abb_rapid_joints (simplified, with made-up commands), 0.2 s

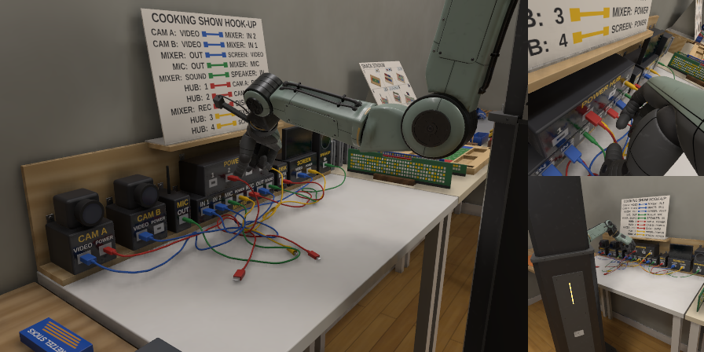R joints 55 4 98 -32 -75 85, 306 -491 135, 28 -23 -93, -66 -75 -1, 13, tips 22 34 128, 23 79 131, 8 52 88, -13 48 79. Torso joints 821. Base. Camera 624 500 426, -33 -90 -27, -94 35 -1
MoveAbsJ [55.4,3.7,97.8,-31.6,-74.6,84.5], v10, fine, tool0;
g_MoveTo 13.1;
Set_thumb [21.8,33.7,128.4];
Set_index [23.1,79.3,130.6];
Set_middle [8.3,52.5,88.2];
Set_ring [-13.4,48.4,78.5];
Set_torso [821.4];
Set_base [0.0,0.0,0.0];

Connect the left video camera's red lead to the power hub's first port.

MoveAbsJ [56.7,-2.0,104.5,-22.7,-68.0,68.6], v200, fine, tool0;
Set_thumb [21.6,33.2,128.8];
Set_index [23.0,79.5,130.6];
Set_middle [8.3,52.7,89.1];
Set_ring [-13.5,48.5,79.0];
Set_base [0.1,0.0,0.0];
